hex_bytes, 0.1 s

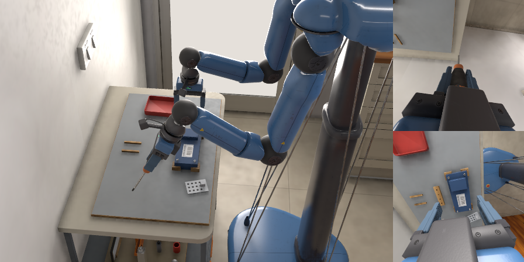R -22 1264 1536, -1 100 0, 99 1 -10, 86. L -138 1157 1132, -48 88 -4, -12 -11 -99, 33. Base. Camera 1468, 0 67 74, 100 0 0

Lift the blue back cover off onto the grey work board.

7FF7FF8358008008001528187FB832800800800FFF800800800
